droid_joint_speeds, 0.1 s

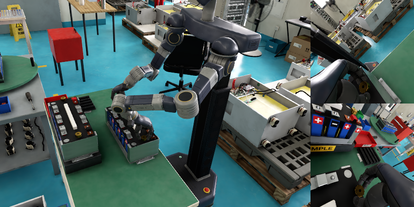R joints 35 28 -72 103 -10 -108 83, 454 -170 139, 0 3 -100, 64 -77 -2, 24, tips 16 26 125, 24 66 125, 6 64 124, -10 43 56, -22 42 51. L joints 22 73 -95 59 96 -109 -150, 449 169 138, 0 -1 -100, 99 -17 0, 23, tips 14 -27 124, 24 -65 125, 6 -65 125, -10 -43 56, -22 -42 51. Torso joints 676. Base. Camera 869 1011 962, -41 -73 -55, -89 46 6

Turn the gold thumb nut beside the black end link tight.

[0.49, -0.12, -0.34, 0.22, 0.03, 0.43, -0.63, 0.68, 0.000, -0.021, -0.009, -0.001, 0.018, 0.002, 0.000, 0.016, 0.000, 0.000, 0.000, 0.000, 0.000, 0.000, 0.000, 0.17, -0.11, 0.21, -0.10, 0.17, 0.07, 0.51, 0.69, -0.001, 0.017, -0.001, 0.004, -0.019, 0.001, 0.000, -0.021, 0.001, 0.000, 0.000, 0.000, 0.000, 0.000, 0.000, 0.000, 0.000, 0.000, 0.00]
